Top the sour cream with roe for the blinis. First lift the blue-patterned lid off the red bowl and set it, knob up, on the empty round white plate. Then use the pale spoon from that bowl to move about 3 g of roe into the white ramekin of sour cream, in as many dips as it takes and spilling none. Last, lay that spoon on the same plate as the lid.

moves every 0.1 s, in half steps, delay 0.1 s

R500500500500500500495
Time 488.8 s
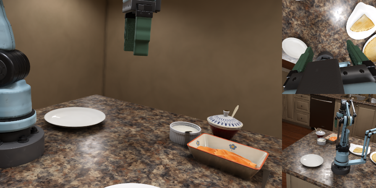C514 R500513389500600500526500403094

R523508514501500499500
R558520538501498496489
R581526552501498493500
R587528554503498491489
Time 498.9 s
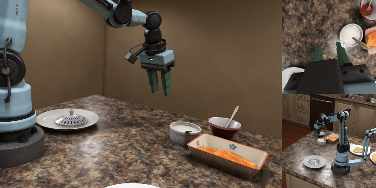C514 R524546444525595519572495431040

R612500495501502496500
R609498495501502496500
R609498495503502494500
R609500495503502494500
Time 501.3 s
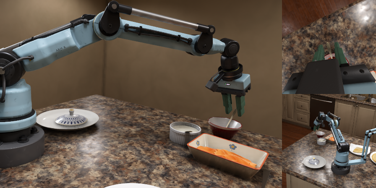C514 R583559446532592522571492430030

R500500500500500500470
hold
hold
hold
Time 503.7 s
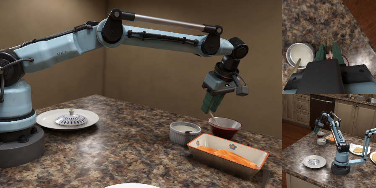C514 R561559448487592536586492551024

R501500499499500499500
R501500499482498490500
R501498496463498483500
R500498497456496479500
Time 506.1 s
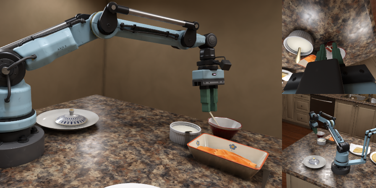C514 R562559446512597480586500552013

hold
hold
hold
hold
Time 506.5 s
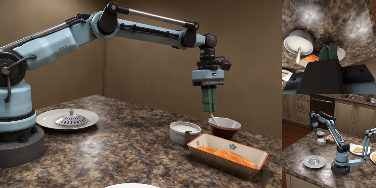C514 R562559446512597480586500552006

hold
hold
hold
hold
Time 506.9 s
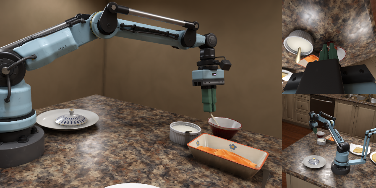C514 R562559446512597480586500552006

hold
R493484501511490508500
R486468500523478517500
R486462497527474518500
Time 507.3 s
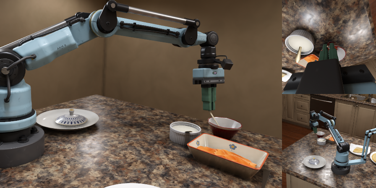C514 R561557446509599486583500556006

R490466496524476518500
R491476489519472515500
R491490483511468511500
R493504485507474507500
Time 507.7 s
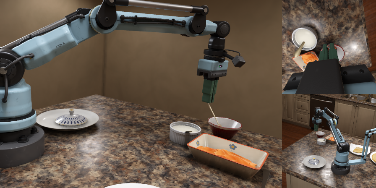C514 R558551444498600503569500572006

R497512489504482504500
R500518494499492499500
R501524499491498492500
R500522500487500485500
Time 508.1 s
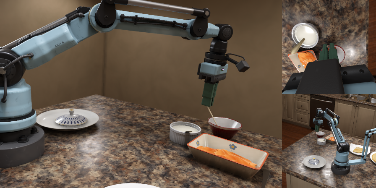C514 R558554442497600503561499579006

R501518499484500479500
R503518497481500476500
R503518497481500476500
R500514500480500475500
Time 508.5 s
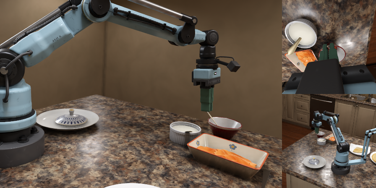C514 R558558442512599491561500579006

R499508501479500471500
R497504503479500471500
R497504503479500471500
R499506501477500472500
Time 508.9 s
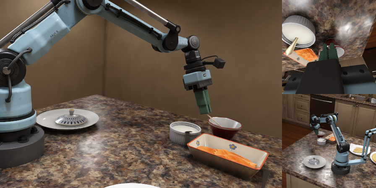C514 R558560442533591476561499580006

R499506501477500472500
R496506504477500469500
R492504506477500469500
R489502509477500472500
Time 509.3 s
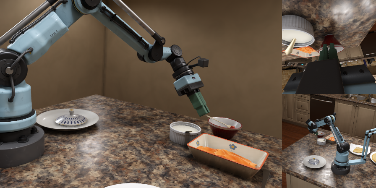C514 R557561443552576462560499580006

R489500509479500473500
R492498506487500482500
hold
hold
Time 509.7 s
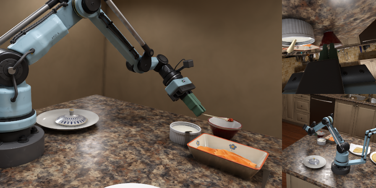C514 R555561444563562453560499580006

hold
hold
R463492503501500504500
R429480506504500507500
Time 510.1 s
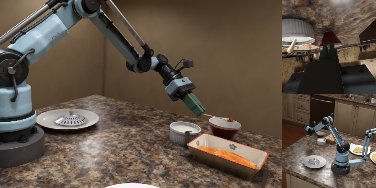C514 R555561444563562453560499580006

R414476508506500508500
R414476508506502508500
R412476506506502508500
R418476506507500510500
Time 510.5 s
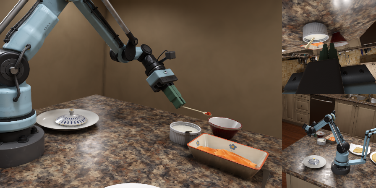C514 R536556446559567456560499580006

R446470503514500520500
R473462499522500532500
R497458494530500541500
R510456490533500544500
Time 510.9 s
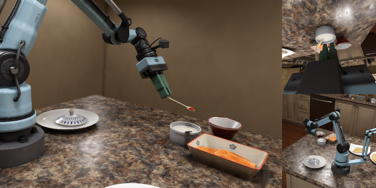C514 R526549446546582466560500580006

R515456487533500544500
R521458484533498541500
R531466483530492538500
R541478481523484534500
